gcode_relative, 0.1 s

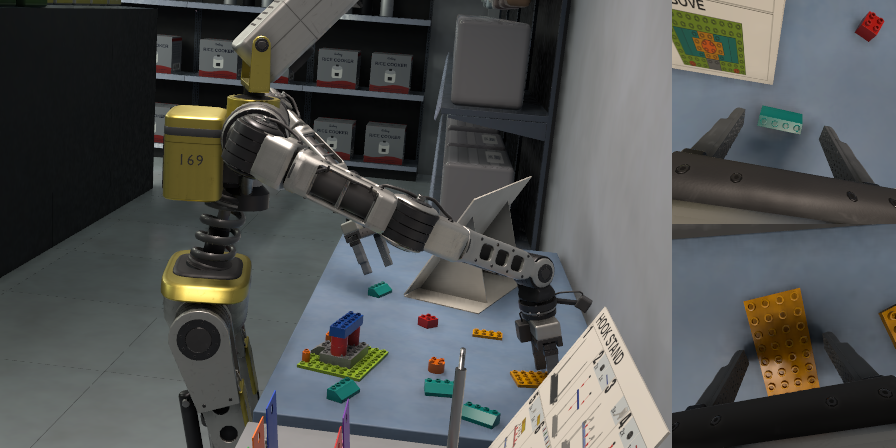R 628 -197 19, 26 0 -97, 1 -100 0, 88. L 346 304 69, 40 -29 -87, -59 -81 0, 88. Base. Camera 90 -1806 675, 7 97 -23, 100 -5 7

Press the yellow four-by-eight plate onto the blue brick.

T1 G91 G1 X-0.1 Y-0.1 Z-0.7
